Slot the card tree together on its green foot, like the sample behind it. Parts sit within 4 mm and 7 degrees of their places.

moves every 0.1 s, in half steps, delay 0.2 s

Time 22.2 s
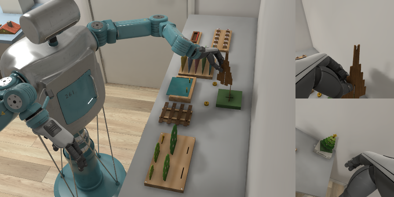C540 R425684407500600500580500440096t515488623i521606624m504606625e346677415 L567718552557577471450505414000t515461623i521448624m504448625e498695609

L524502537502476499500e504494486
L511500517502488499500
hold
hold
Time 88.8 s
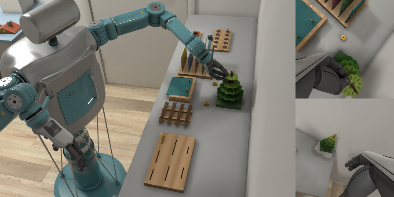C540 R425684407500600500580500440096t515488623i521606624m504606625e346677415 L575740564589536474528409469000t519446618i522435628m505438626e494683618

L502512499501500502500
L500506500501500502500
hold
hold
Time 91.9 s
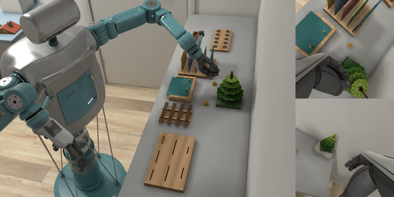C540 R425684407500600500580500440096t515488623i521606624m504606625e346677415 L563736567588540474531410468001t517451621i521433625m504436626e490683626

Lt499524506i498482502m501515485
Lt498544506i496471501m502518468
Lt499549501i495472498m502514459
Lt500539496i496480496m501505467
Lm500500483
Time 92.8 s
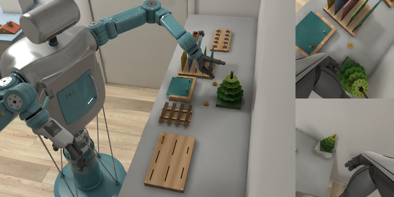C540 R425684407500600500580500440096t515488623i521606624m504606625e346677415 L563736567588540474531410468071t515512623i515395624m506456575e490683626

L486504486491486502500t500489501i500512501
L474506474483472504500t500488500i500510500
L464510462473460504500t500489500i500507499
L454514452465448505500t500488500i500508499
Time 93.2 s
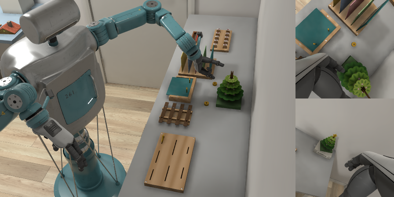C540 R425684407500600500580500440096t515488623i521606624m504606625e346677415 L561736565589540479534409475055t516502625i515407627m506457574e491683626

L449516446462440507500t500487500i500511500
L447514443458436508500t500488500i500511500e520498458
L447514443458436508500t500490500i500512500
L448514444458436508500t500491500i500512500
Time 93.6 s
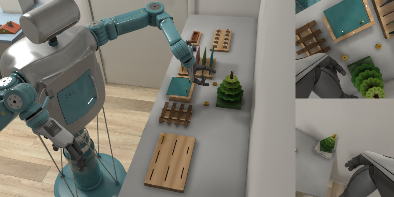C540 R425684407500600500580500440096t515488623i521606624m504606625e346677415 L552739556591541504540409513035t516487625i515418626m506457574e494684620

L448514444458436508500t500492500i500512500
L448514444458436508500t500491500i500506500
L449514446458438508500t500497500i500506500
L450514447459438507500t500496500i500503500
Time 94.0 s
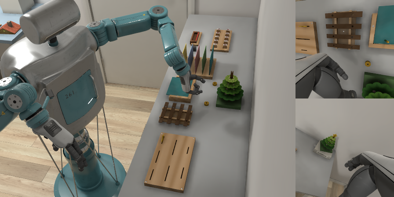C540 R425684407500600500580500440096t515488623i521606624m504606625e346677415 L539743544578553533526424560015t516475625i515433626m506457574e498685609

L450512447459436507500t500498499i500504499
L450512447458436508500t500492498i501508498m500500498e507510464
L450514447458436508500t500499500i500501500m500499500
L450514450458436508500t500497499i500503499m500500499
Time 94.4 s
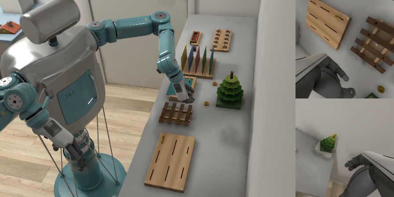C540 R425684407500600500580500440096t515488623i521606624m504606625e346677415 L529746534559566546499444583010t516471624i516437625m506457574e500688603

L451514452458436508500t499502501i499496501m500500501
L451512452457436507500
L450512453459438507500
L450514453459438507500
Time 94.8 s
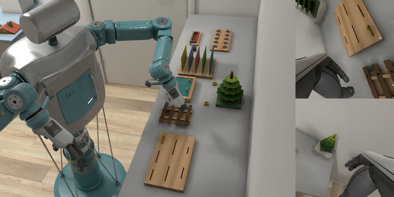C540 R425684407500600500580500440096t515488623i521606624m504606625e346677415 L517749524533583544461469587007t515469624i516438625m506456574e501691596

L450516453458436508500e498528463
L448516454458436508500
L449520456459438507500
L453536461462442507500
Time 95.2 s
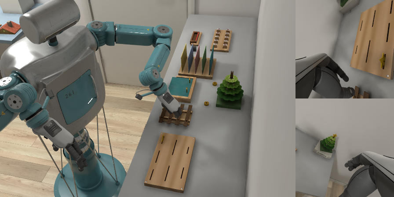C540 R425684407500600500580500440096t515488623i521606624m504606625e346677415 L506753513512595528426490566009t515470624i515437626m506456574e501698588

L460548466468450505500
L470538475477464503500
L482520484486478501500
L492508493493490501500
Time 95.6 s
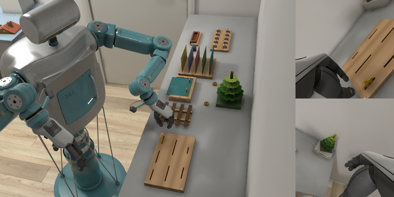C540 R425684407500600500580500440096t515488623i521606624m504606625e346677415 L496761504501600505406499534009t515470625i515437626m506456574e498708580

hold
hold
hold
L499504498
L498512497
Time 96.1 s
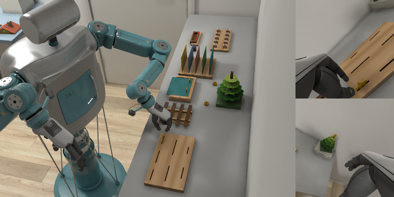C540 R425684407500600500580500440096t515488623i521606624m504606625e346677415 L494762503500600500404500528009t515470625i515437626m506456574e497712578

L498528497
L499540498e496512501
L500542500
L500534500
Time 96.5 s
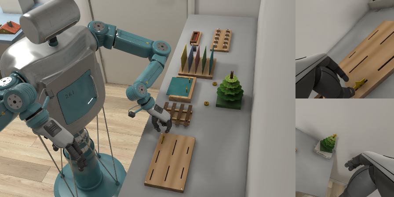C540 R425684407500600500580500440096t515488623i521606624m504606625e346677415 L494765502500600501404500528009t515470625i515437626m506456574e496713578

L500520500
hold
hold
hold
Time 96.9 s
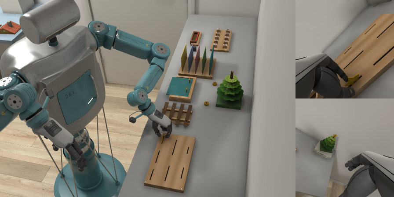C540 R425684407500600500580500440096t515488623i521606624m504606625e346677415 L494772502500600501404500528009t515470625i515437626m506456574e495716578

hold
Lt500496500i500503500
Lt500494500i500505500
Lt500494500i500506500
Lt500495500i501506500
Lt500495500i501506500
Lt500495500i501506500
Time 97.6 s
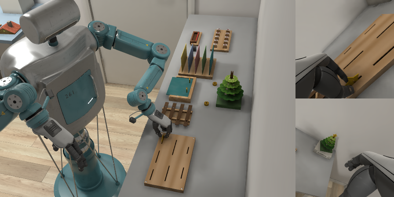C540 R425684407500600500580500440096t515488623i521606624m504606625e346677415 L494772502500600501404500528002t515465625i516441626m506456574e495716578

Lt500495500i500505500
Lt500499499
Lt501495498i501507498m500500498
Lm500500497
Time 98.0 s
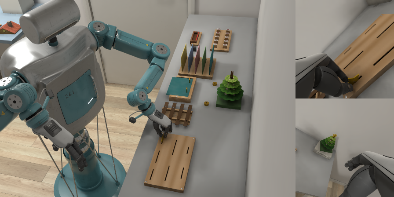C540 R425684407500600500580500440096t515488623i521606624m504606625e346677415 L494772502500600500404500528000t515461625i516446626m506456574e495716578

Lt500494498m500500497
Li501507498m500500497
L498490501m500500497
L498472501m500500497
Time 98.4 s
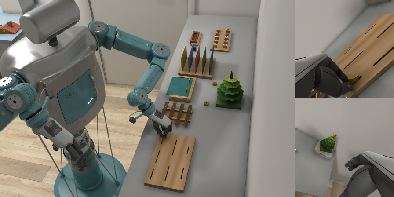C540 R425684407500600500580500440096t515488623i521606624m504606625e346677415 L494772502500600500404500528000t515460624i516447626m506456571e495716578

L502452503
L511436507m500500498
L524428517e517458522
L541424529e518450539
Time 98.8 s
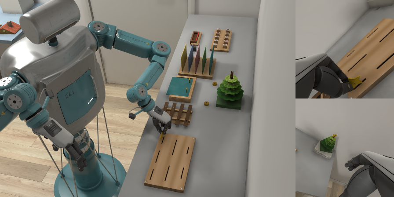C540 R425684407500600500580500440096t515488623i521606624m504606625e346677415 L495763503500600500404500528000t515460624i516448626m506456568e496712579

L565416546e517446563
L588406565e513440587
L614402585e504438604
L639402601e491440614
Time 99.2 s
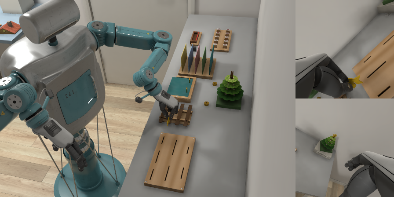C540 R425684407500600500580500440096t515488623i521606624m504606625e346677415 L505748510500600500404500528000t515460624i516448626m506456567e499704586

L651414610
L649434609501500502500
L638460602
L626480594500500500500
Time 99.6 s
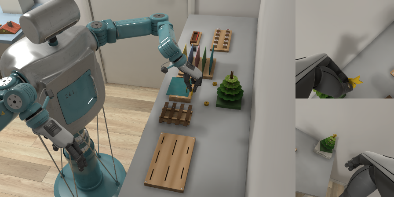C540 R425684407500600500580500440096t515488623i521606624m504606625e346677415 L538727534499600501404499528000t515460624i516448626m506456567e497690612

L618494587
L615502583e500492503
L605504577502500499500
L593502569
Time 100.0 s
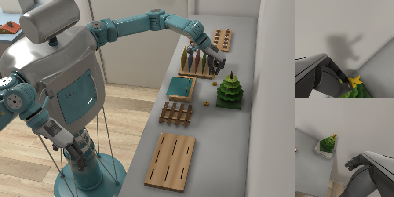C540 R425684407500600500580500440096t515488623i521606624m504606625e346677415 L563725553498600500404498528000t515460624i516448626m506456567e495689616

L572504552
L549504533
L525502516
L509502505
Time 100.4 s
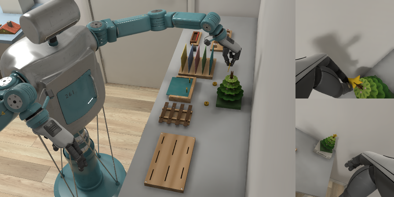C540 R425684407500600500580500440096t515488623i521606624m504606625e346677415 L578725565498600500404498528000t515460624i516448626m506456567e497688613

hold
Lt502494498i501505498
hold
hold
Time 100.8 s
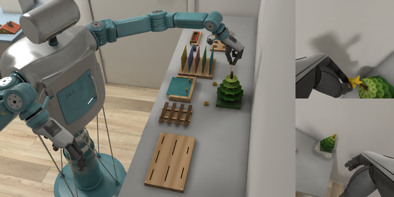C540 R425684407500600500580500440096t515488623i521606624m504606625e346677415 L581725566499600501404499528000t515460624i516448626m506456567e497688611

L500500500
L500504500499496498500
L500510500495492494500
L500514500495490491500
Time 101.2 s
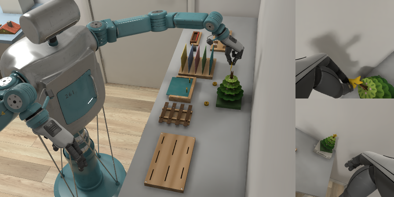C540 R425684407500600500580500440096t515488623i521606624m504606625e346677415 L581725566499600501404499528000t515462625i517450625m506456567e497688611

L501512502495490491500
L502512499498494494500
L502514499
L500518500
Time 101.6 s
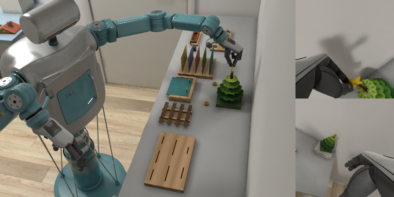C540 R425684407500600500580500440096t515488623i521606624m504606625e346677415 L581728566505600498402505521000t515462625i517450625m506456567e496690614

L498522501
L501522502
L500520500
L500516500
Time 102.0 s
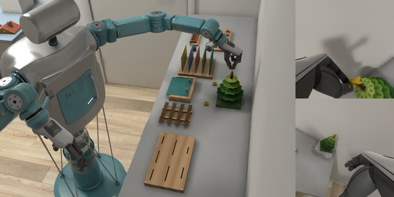C540 R425684407500600500580500440096t515488623i521606624m504606625e346677415 L581732566505600498402506521000t515462625i517450625m506456567e496691615

L500510500
L500506500
hold
hold
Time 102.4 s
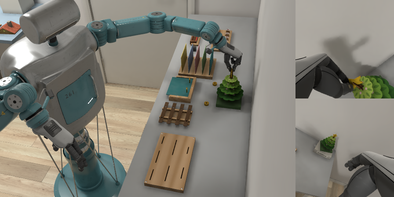C540 R425684407500600500580500440096t515488623i521606624m504606625e346677415 L581735566505600498402506521000t515462625i517450625m506456567e496693615

hold
Lt501496499i500501500
Lt501500500i500499500
Lt500501500
Lt500502500i500499500
Lt500502500i499497501
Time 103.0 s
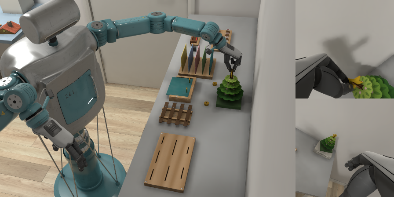C540 R425684407500600500580500440096t515488623i521606624m504606625e346677415 L581735566505600498402506521000t515462625i517449626m506456567e496693615

Lt500502499i499495501
Lt500508499i498485501m500500503
Li498488500m500500505
Lt500504500i499492499m500500506
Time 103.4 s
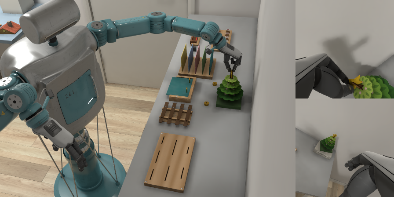C540 R425684407500600500580500440096t515488623i521606624m504606625e346677415 L581735566505600498402506521000t515465625i517448626m506456567e496693615

Lt500499500m500501503
Lt500497501m500500502
Lt500497500
Li500501500m500500501
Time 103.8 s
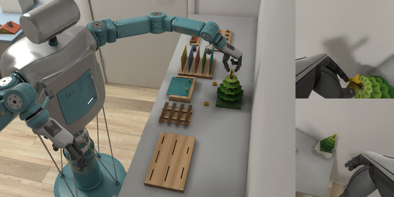C540 R425684407500600500580500440096t515488623i521606624m504606625e346677415 L581735566505600498402506521009t515471624i515438625m506457573e496693615

hold
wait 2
L503500500
L504500499i500499500
L506500498
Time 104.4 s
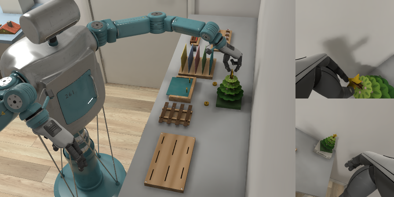C540 R425684407500600500580500440096t515488623i521606624m504606625e346677415 L581735566505600498402506521006t515468624i515438625m506457574e496693615

L506500498
L506498498
hold
L502500499
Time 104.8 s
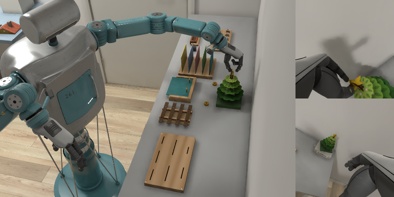C540 R425684407500600500580500440096t515488623i521606624m504606625e346677415 L582735566505600498402506521006t515468624i515438625m506457574e496693614

hold
hold
hold
L497500502
